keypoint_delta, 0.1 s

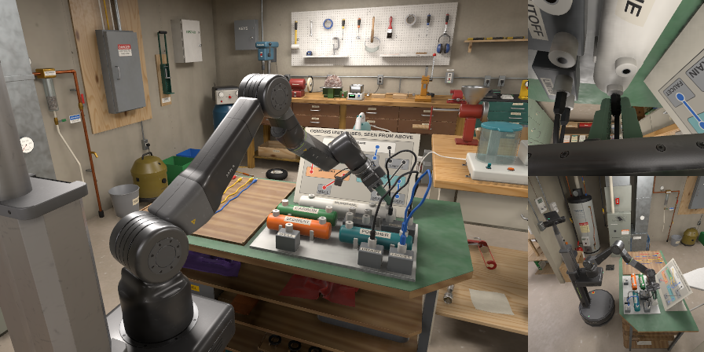R 386 464 1065, 64 76 -8, 11 2 99, 12. Base. Camera 1445, -1 33 94, 100 2 0

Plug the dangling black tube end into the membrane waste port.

R501509500500501510498500487 B500500500
